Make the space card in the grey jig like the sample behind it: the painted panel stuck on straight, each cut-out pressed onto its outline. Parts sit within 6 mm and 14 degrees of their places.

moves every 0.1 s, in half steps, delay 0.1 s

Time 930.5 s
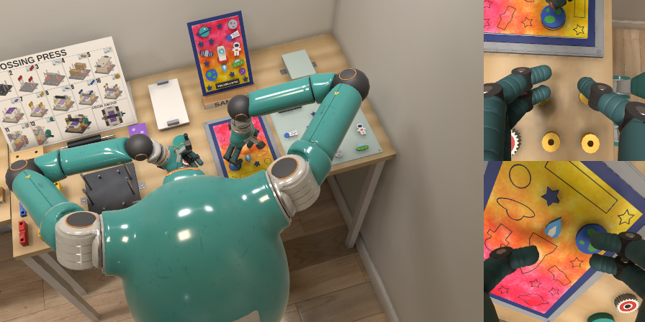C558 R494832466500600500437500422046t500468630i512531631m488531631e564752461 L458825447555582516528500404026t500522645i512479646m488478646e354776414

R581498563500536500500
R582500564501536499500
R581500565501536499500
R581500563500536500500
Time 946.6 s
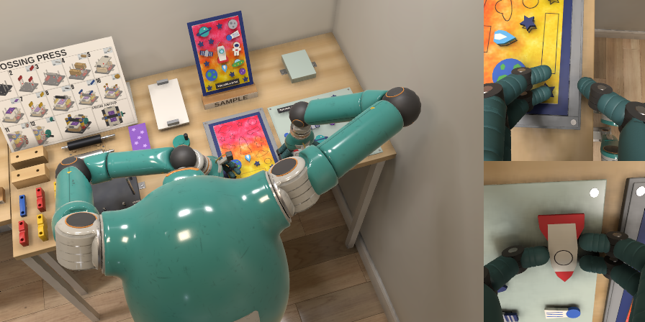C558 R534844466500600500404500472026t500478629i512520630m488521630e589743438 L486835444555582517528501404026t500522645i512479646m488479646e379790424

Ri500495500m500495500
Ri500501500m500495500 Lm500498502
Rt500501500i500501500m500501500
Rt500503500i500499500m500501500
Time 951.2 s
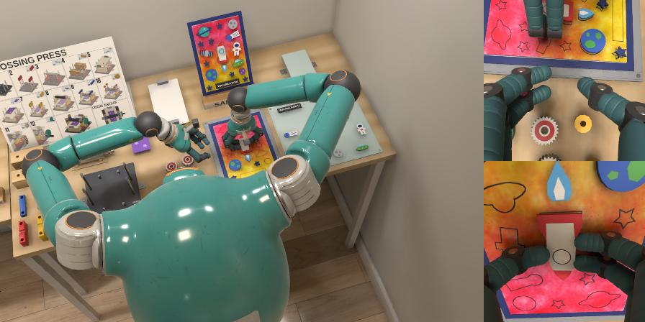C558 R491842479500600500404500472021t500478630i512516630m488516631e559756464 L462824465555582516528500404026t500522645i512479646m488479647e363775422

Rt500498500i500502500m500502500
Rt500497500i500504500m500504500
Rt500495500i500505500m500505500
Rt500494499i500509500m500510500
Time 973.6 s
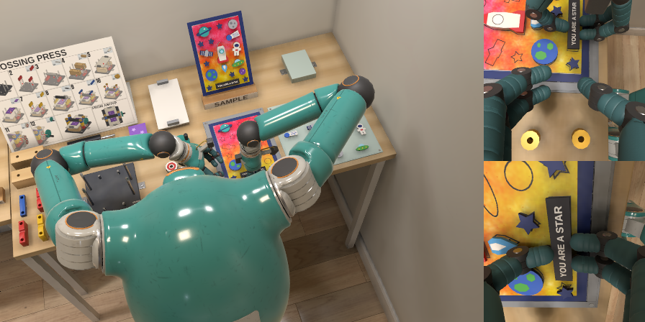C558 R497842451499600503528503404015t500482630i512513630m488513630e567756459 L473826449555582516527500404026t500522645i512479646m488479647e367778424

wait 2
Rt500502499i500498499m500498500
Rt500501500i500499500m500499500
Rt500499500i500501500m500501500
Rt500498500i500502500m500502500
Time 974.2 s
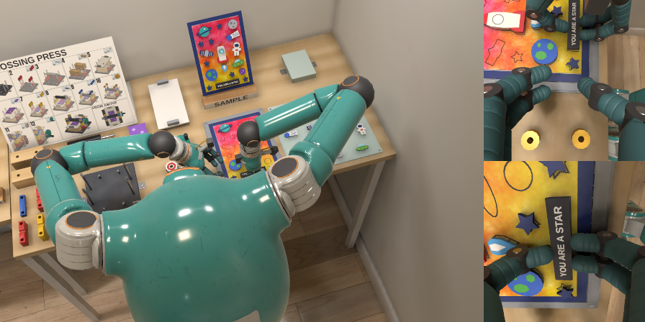C558 R497842451499600503528503404015t500481630i512513630m488513630e567756459 L473826449555582516527500404026t500522645i512479646m488479647e367778424

Rt500496500i500504500m500504500
Rt500495500i500505500m500505500
Rt500497499i500506500m500506500
Ri500505500
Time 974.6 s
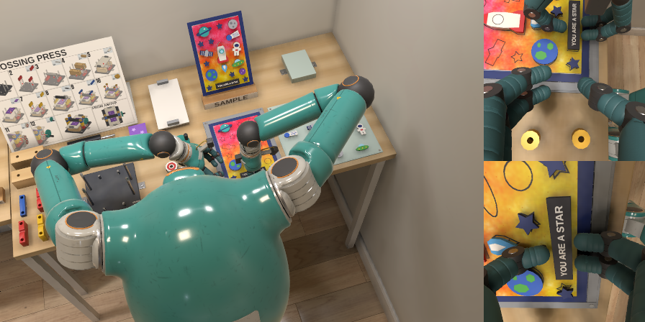C558 R497842451499600503528503404023t500477630i512517630m488517630e567756459 L473826449555582516527500404026t500522645i512479646m488479647e367778424

Rm500503500
Rt500501500
R500498500
R500488500
R501476501
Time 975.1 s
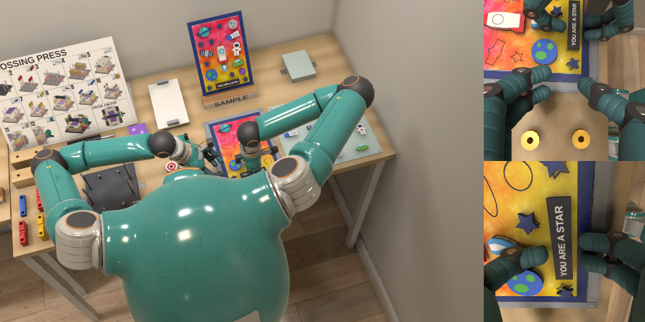C558 R497842451499600503528503404027t500477629i512521630m488521630e567756459 L473826449555582516527500404026t500522645i512479646m488479647e367778424

R505464507
R514458518
R533466538
R550478559497500500500 L503502500
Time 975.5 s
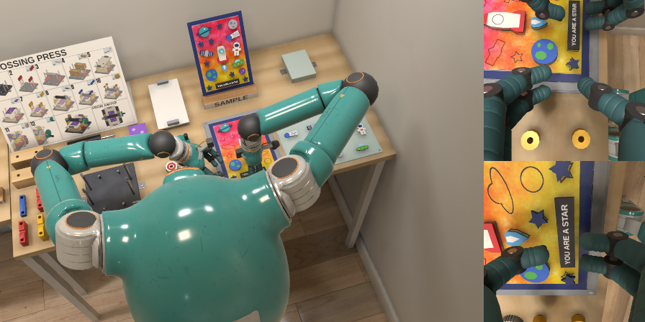C558 R498835453499600503528504404027t500477630i512521630m488521631e569751458 L473826449555582516527500404026t500522645i512479646m488479647e367778424

R560488571 L517506502
R563496573499500499500 L534510504
R564502572499500499500 L553516507
R563504571 L566520508
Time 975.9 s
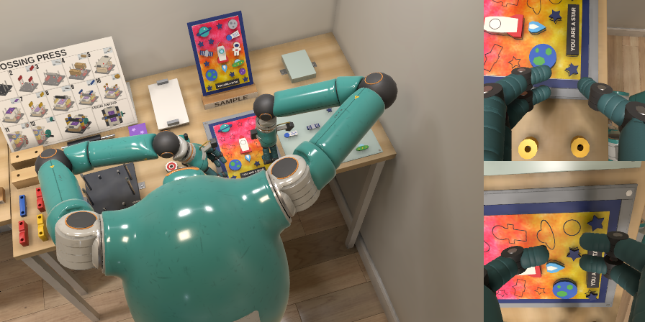C558 R510832466499600502528502404027t500477630i512521630m488521631e578744450 L476827449555582516528500404026t500522645i512479646m488479647e370780425

R562508572499500499500 L571522508
R559514569 L568522508
R548516554 L553518507
R534512537 L537512504
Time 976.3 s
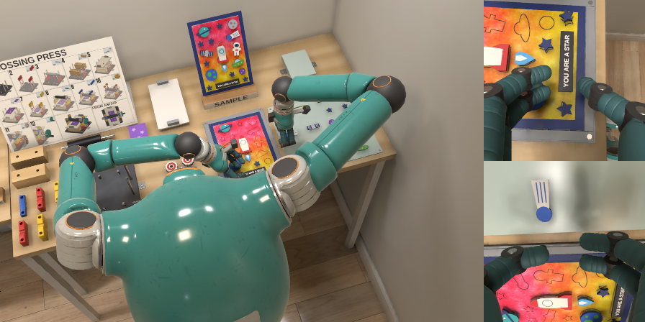C558 R523834482500600500528500404027t500477630i512521630m488521630e582743446 L491831451555582515527500404026t500522645i512479646m488479647e385784430

R517504520 L520504502
L506500500
R499500499
hold
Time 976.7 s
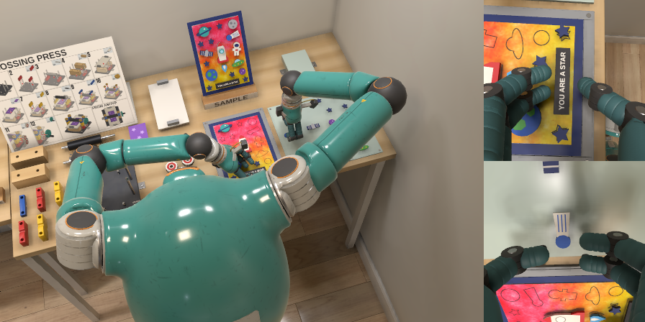C558 R528835487500600500528500404027t500477630i512521630m488521630e582743446 L496833451555582516527500404026t500522645i512479646m488479647e390785430

hold
hold
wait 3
R504516501 L517498491
R510532504e495508506 L530498482
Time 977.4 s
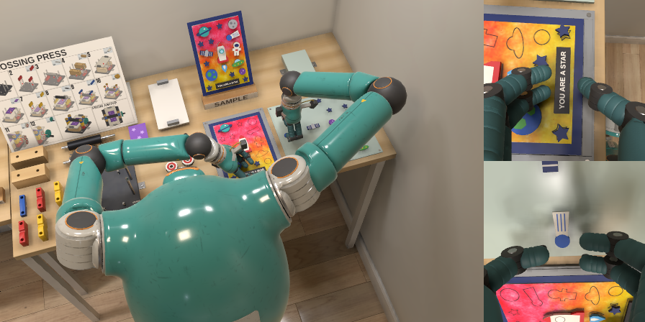C558 R528835487500600500528501404027t500477630i512521630m488521630e582743446 L496833451555582516528500404026t500522645i512479646m488479647e389785430

R513536504 L526506483
R509530505500500500500 L514514491
R504526501 L505518494
R500518503 L501516499
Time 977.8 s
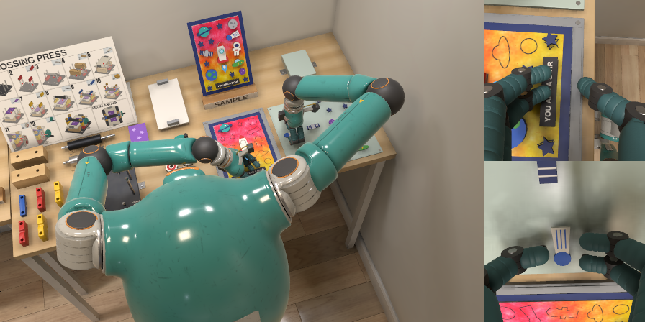C558 R530842487500600500528500404027t500477630i512521630m488521630e581746447 L500834449555582516528500404026t500522645i512479646m488479647e394786430

R501512501 L500518497
R500508500 L500522497
hold
Lm500499502
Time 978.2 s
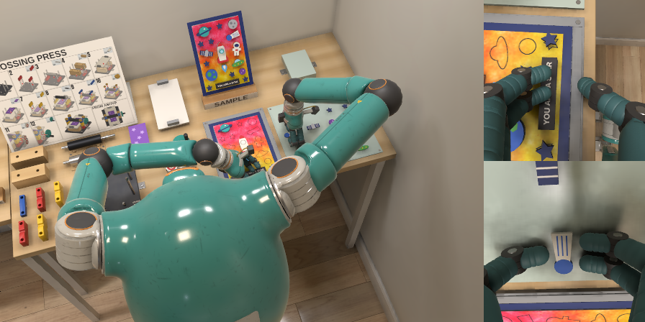C558 R530845488500600500528500404027t500478629i512521630m488521630e581747448 L501835449556581517528501404026t500522645i512479646m488479645e394787430

Ri500501501m500501501 Lm500499503
hold
Rt500504500i500497501m500497501
Rt500505500i500496501m500496501 Lm500499503
Lm500498504
Rt500503501i500496501m500496501
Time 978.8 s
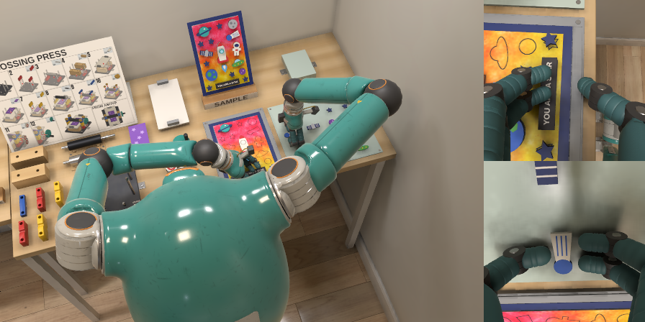C558 R530845488500600500528500404022t500480629i512519630m488519630e581747448 L501835449555581518528502404026t500522645i512479646m488479645e394787430

Rt500502501i500496501m500496501
Rt500497501i500496501m500496501 L500522497m500498504
Ri500496501m500496501
R503506500i500496501m500496501
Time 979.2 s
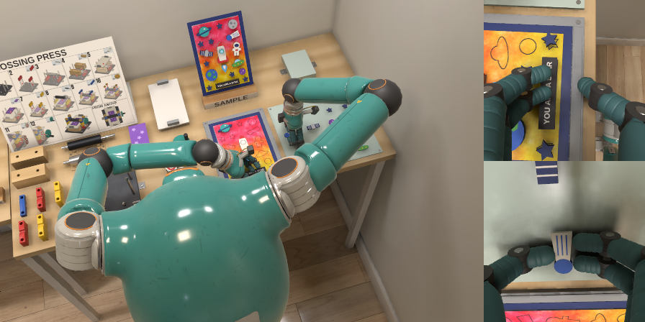C558 R530845488500600500528500404015t500483629i512515630m488515630e581747448 L501835449555581518528502404025t500522645i512479646m488480646e394787430

Ri500496501m500496501 Lm500497503
Ri500496500m500496500 Lm500497503
Ri500495500m500501500
Rt500503500i500501500m500501500 Lm500496503
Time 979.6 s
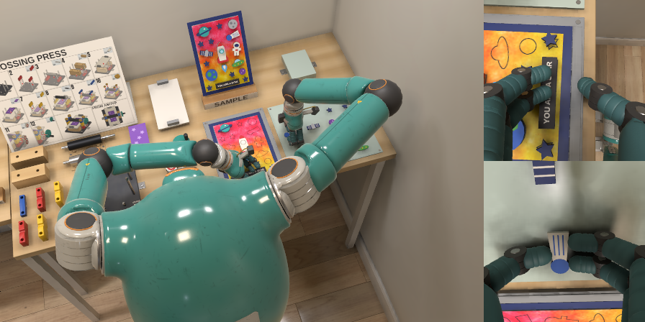C558 R530845487500600500528500404014t500480629i512511630m488511630e581747448 L501835449555581518528502404026t500522645i512479646m488480647e394787430

Rt500505499i500500499m500499500
Rt500506498i500499499m500497499
R501504501 L501522499
R501500501t500504499i500497499m500496499 L501510499
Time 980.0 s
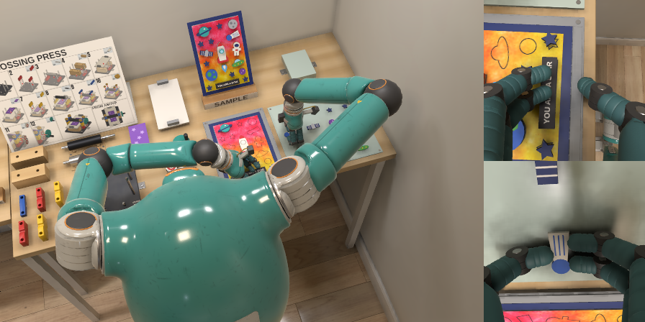C558 R530845488500600500528500404012t500482629i512511630m488511630e581747448 L501835449555581518528502404025t500522645i512479646m488480647e394787430

R501492501 L501498499m500495503
R503484500 L501488499
R500480500 L500480500m500496501
L500484500m500501498
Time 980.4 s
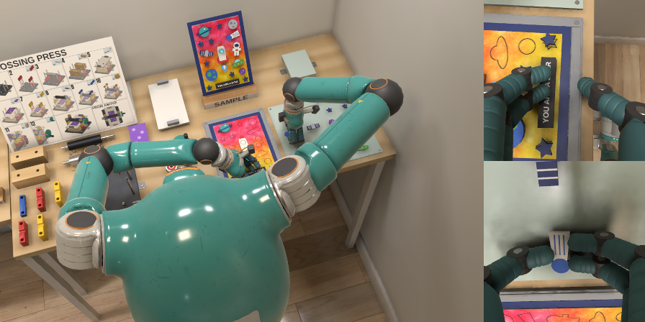C558 R530843488500600500528500404012t500482629i512511630m488511630e581746447 L501833448555582516528501404027t500522645i512479646m488476649e394786431

L500494500m500503497
R500502500 Lm500503498
hold
R500498500 L499500501
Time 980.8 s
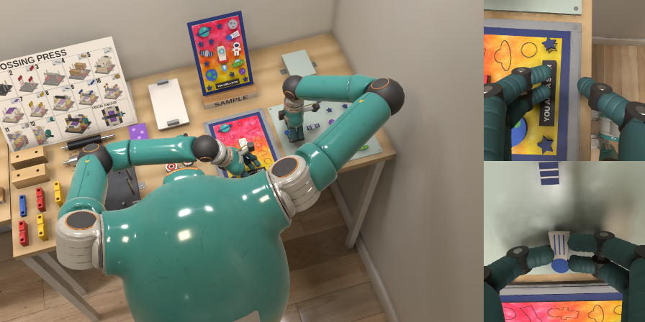C558 R530841488500600500528500404012t500482629i512511630m488510630e582745447 L501831448555582516528500404026t500522645i512479646m488478647e394785431

R497482500500496500500 L489490515
R489464501500492500500i500498499m500498499 L477480531
R462458503499488499500 L462482554
R434464505499484499500t500503498 L448492572
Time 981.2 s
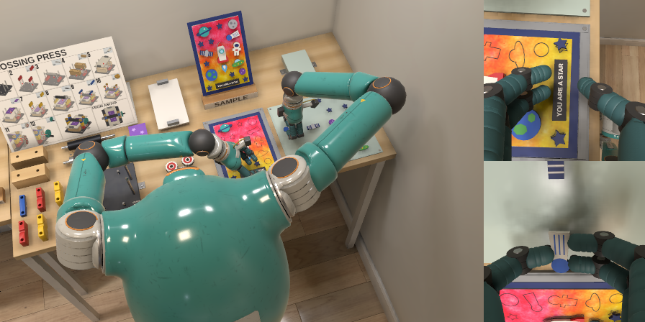C558 R528836488500600501532501405012t500482630i512511630m488511630e582743446 L497828453555582516527500404026t500522645i512479646m488478647e392783432

R415480507500482500500 L443496581
R411496509499482501500e446512548 L443498581
R410510510499484501500 L443498581
R414516508500484500500i500498500 L446496578
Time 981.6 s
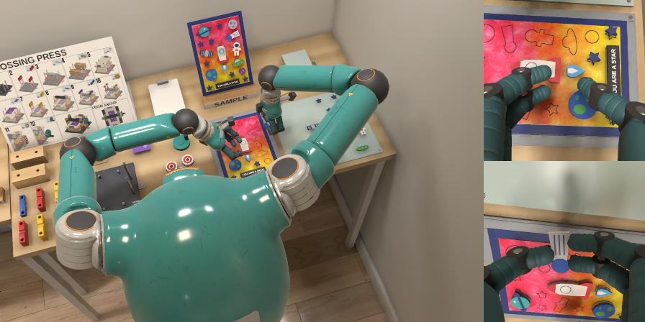C558 R510832490500600500544500410012t500482629i512511630m488511630e573745454 L486827470555582515527500404026t500522645i512479646m488478647e385778432

R430516506500486500500 L453496563501498501500
R453514504500492500500 L469498543
R477510501500496500500 L485502519
L495502506500500500500
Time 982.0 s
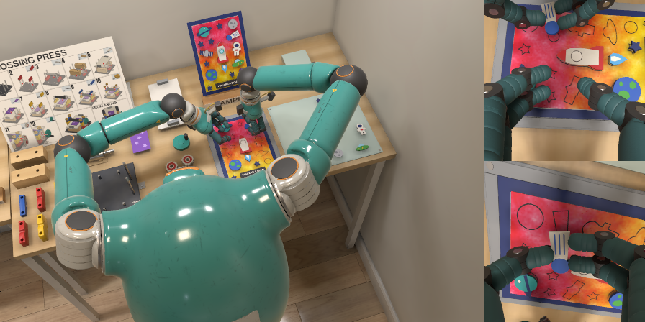C558 R497835491500600500552500414012t500482629i512511631m488511630e562749462 L477826482555582516528500404026t500522645i512479646m488478647e382775432

L500502500
hold
hold
hold
R504508501
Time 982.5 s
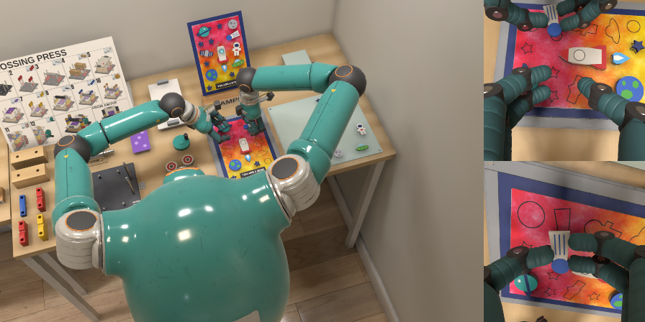C558 R497835491500600500552500415012t500482629i512511631m488511630e561750463 L477826482555582516528500404026t500522645i512479646m488478647e382775432

R507516501500498500500
R509520502
R509520502500498500500
R510520504500496500500
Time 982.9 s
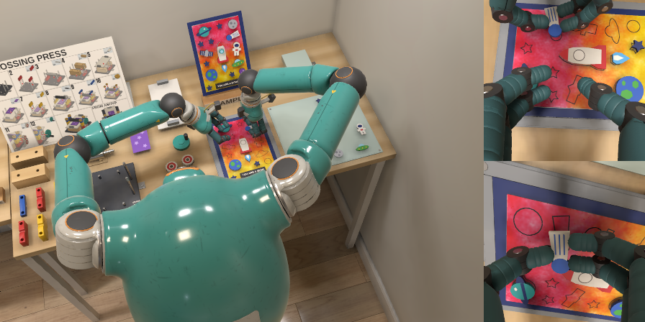C558 R498838491500600500553500415012t500482629i512511631m488511630e562751462 L477826482555582516528500404026t500522645i512479646m488478647e382775432

R509520502
R506516500
R503510500
R500504500
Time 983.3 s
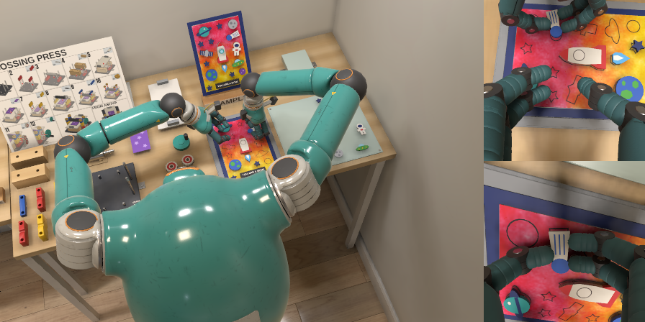C558 R500842491500600500554500416012t500482629i512511631m488511630e562753462 L477826482555582516528500404026t500522645i512479646m488478647e382775432

hold
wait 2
Rt500502499i500498499m500499500
Rt500501500i500499500m500499500
Rt500498500i500502500m500502500
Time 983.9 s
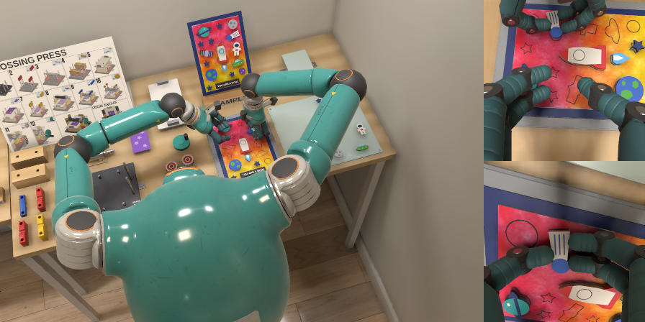C558 R500842491500600500554500416012t500482629i512511631m488511630e562753462 L477826482555582516528500404026t500522645i512479646m488478647e382775432

Rt500497500i500503500m500503500
Rt500496500i500505500m500504500
Rt500495500i500508500m500508500
Rt500499500
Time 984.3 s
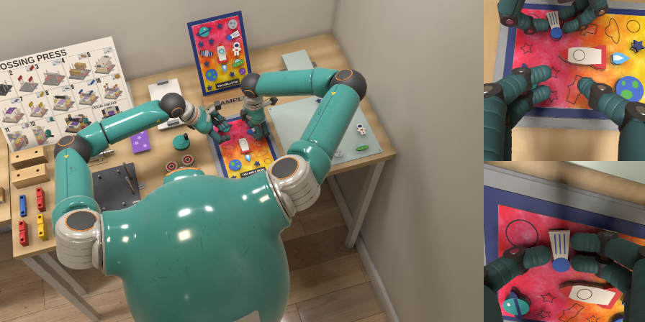C558 R500842491500600500554500416019t500479630i512515631m488514631e562753462 L477826482555582516528500404026t500522645i512479646m488478647e382775432

hold
hold
hold
R500494500
R500484500
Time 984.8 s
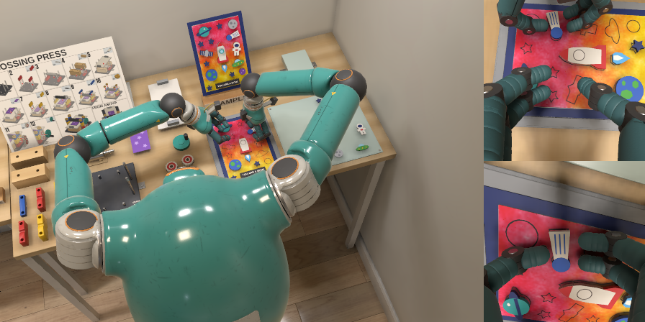C558 R500842491500600500554500416025t500478629i512520631m488520631e562753462 L477826482555582516528500404026t500522645i512479646m488478647e382775432

R503470503500504500500
R510462507500512500500
R528462517500522500500
R551468530500528500500e526474483
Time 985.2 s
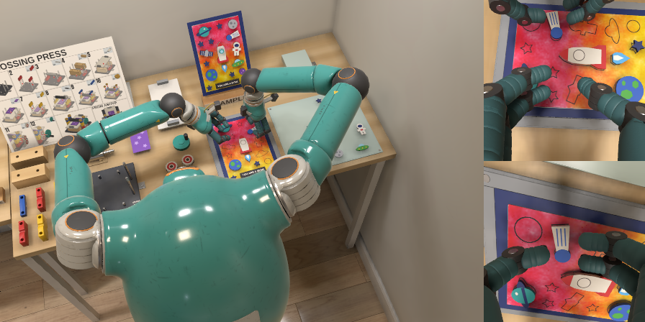C558 R501837492500600500551500414025t500478629i512520631m488520631e564750461 L477826482555582516528500404026t500522645i512479646m488478647e382775432

R567478539500532500500e530478482
R574490543500536500500e529488480
R576502542500536500500e525496482
R574498546500534500500
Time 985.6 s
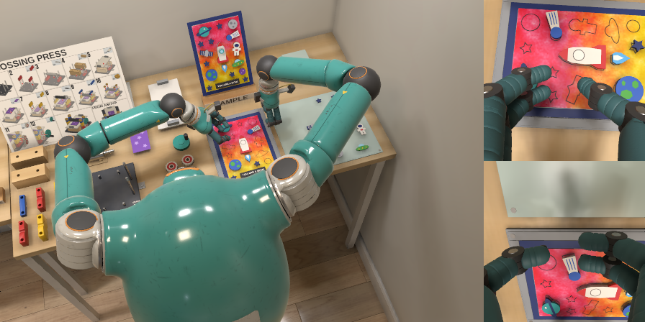C558 R514832500500600500529500404025t500478629i512520631m488520631e570746457 L477827482555582516528500404026t500522645i512479646m488478647e382776432

R576502544500534500500
R574502543500534500500
R576502544500534500500
R576504544500534500500
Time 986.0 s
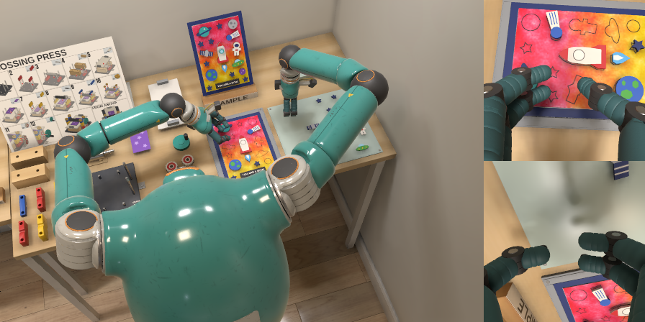C558 R530832509500600500504500400025t500478629i512520631m488520631e573746454 L477826482555582516528500404026t500522645i512479646m488478647e382775432

R576510542501534499500 L519508512
R574514543501534499500 L552522531
R566514538500530500500e492512509 L577532543
R550510529500524500500e490506508 L584534547
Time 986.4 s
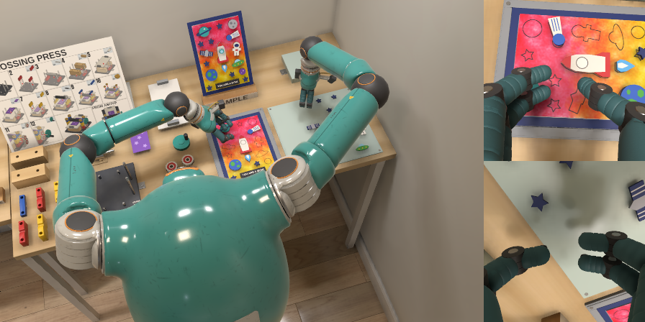C558 R546834519500600500478500402025t500478629i512520631m488520631e574749454 L482828485555582516528500404026t500522645i512479646m488478647e388776434

R529506518501514499500 L564524537
L532508518
hold
hold
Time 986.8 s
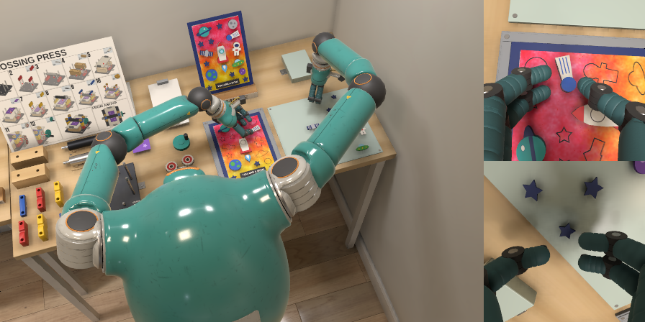C558 R553836523500600500467500406025t500478629i512520631m488520631e572750455 L495833492555582515527499404026t500522645i512479646m488478647e405778436

hold
hold
R503508500m500501500
R506518500500502500500 L501500499
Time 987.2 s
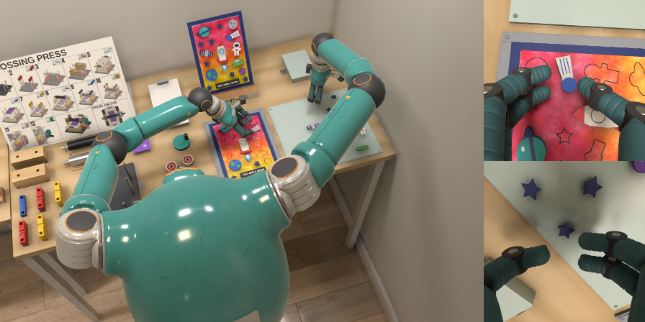C558 R553836523500600500467500406025t500478629i512520631m488520631e572750455 L495833492555582516528500404026t500522645i512479646m488478647e405778436

R507524498 L521494489
R507524498 L539488478
R506524497 L537498480
R506522497501502501500 L521512489
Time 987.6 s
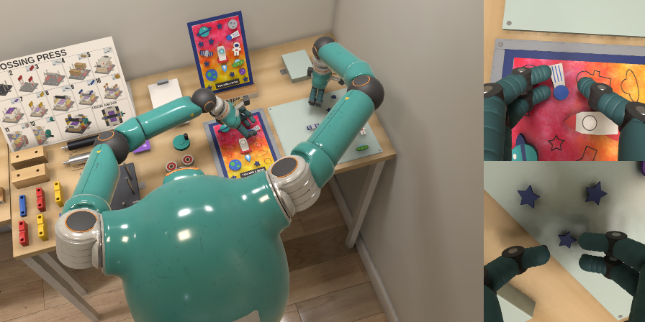C558 R554840523500600500466500406026t500478629i512520631m488521631e572753456 L499832490555582516528500404026t500522645i512479646m488478647e407777436

R504520498 L507518495
R503516500500500500500 L501514499
R500512500 L499514499
R500508500 L499516499
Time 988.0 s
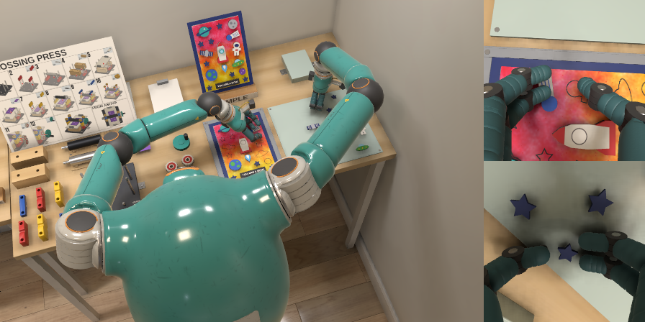C558 R555844522500600500466500406026t500478629i512520631m488521631e572755455 L502834489555582516528500404026t500522645i512479646m488479646e409778436

Ri500501500 L499516499
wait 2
R500506500m500500501
R500508500i500501501 Lm500499502
hold
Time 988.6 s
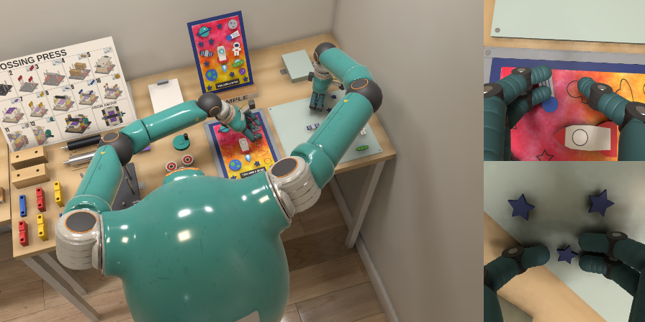C558 R555845522500600500466500406026t500478629i512520630m488521630e572755456 L502834489556581517528501404026t500522645i512479646m488479646e409778436

Ri500502501
Ri500502502
Rt500499501 Lm500499502
Rt500504500i500497501m500497501
Rt500505500i500496501m500496501 Lm500499503
Ri500496501m500496501
Ri500496501m500496501
Rt500502501i500496501m500496501
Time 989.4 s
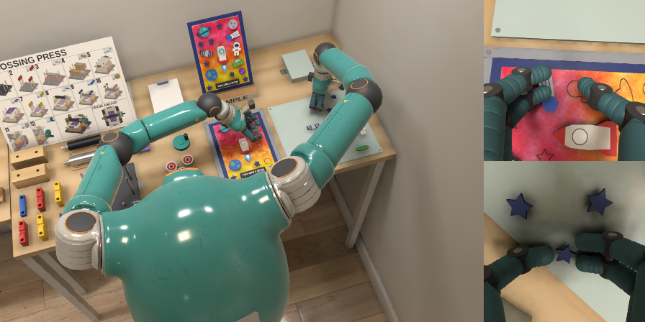C558 R555845522500600500466500406018t500483629i512517630m488517630e572756456 L502834489556581517528501404026t500522645i512479646m488479647e409778436

Rt500502501i500496501m500496501 Lm500498502
Rt500503501i500496501m500496501
Rt500503500i500496500m500495500
Rt500504500i500496500m500495500 Lm500497502
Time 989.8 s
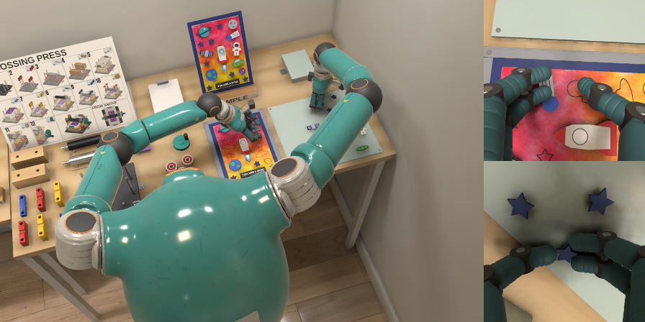C558 R555845522500600500466500406011t500485629i512512630m488513630e572756456 L502834489556581517528501404026t500522645i512479646m488480647e409778436

Ri500496500m500500501
Rt500499500i500500501m500501500
Rt500501498i500499499m500499499
Rt500502498i500498499m500498499
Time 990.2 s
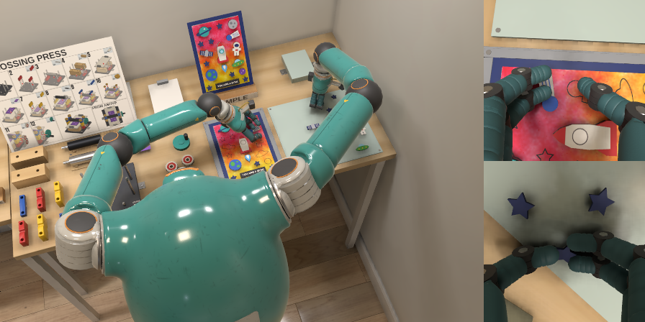C558 R555845522500600500466500406008t500486629i512510630m488511630e572755456 L502834489556581517528501404026t500522645i512479646m488480647e409778436

R503502500 L500506497m500496502
R503496500t500503499m500498500 L500496497
R501486501 L500486500
R500480500 L499478501
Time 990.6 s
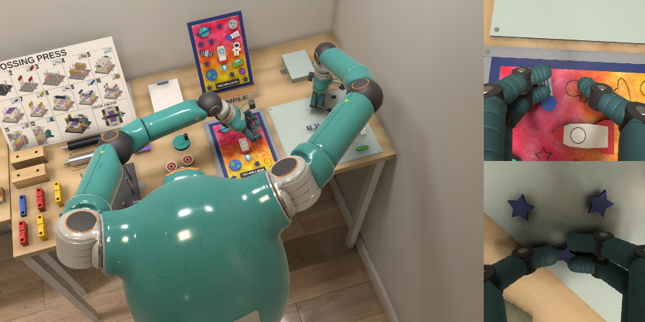C558 R555844522500600500466500406007t500487628i512510630m488510630e572755456 L502833488555582516528500404027t500522645i512479646m488477648e409778436

R500486500 L500484500m500501499
Lm500502498
Ri500497499m500497499
L500500500m500501499
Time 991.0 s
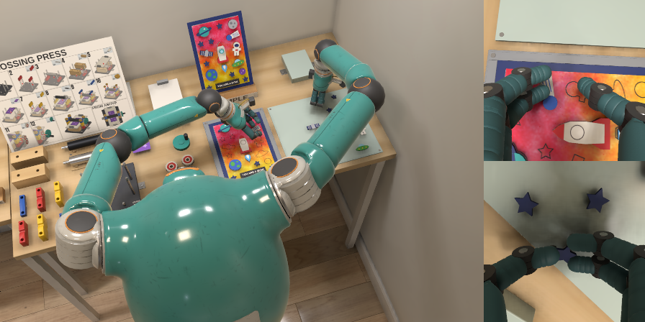C558 R555842522500600500466500406007t500487628i512510630m488510630e573754455 L502831488555582516528500404026t500522645i512479646m488478647e408776437

Lm500501500
hold
hold
R500506500
hold
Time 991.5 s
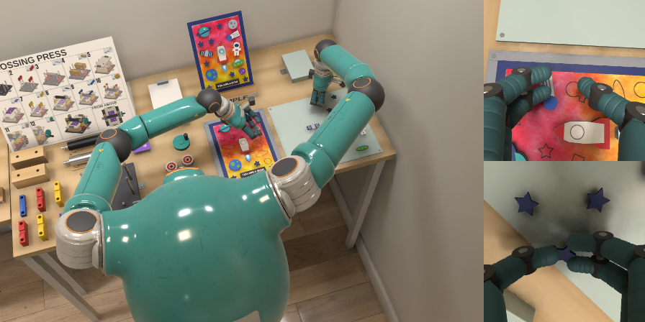C558 R555842522500600500466500406006t500487629i512510630m488510630e573754455 L502830488555582516528500404026t500522645i512479646m488479647e408776437

hold
hold
R493478496500502500500 L480500492
R481458491500504500500 L458498486
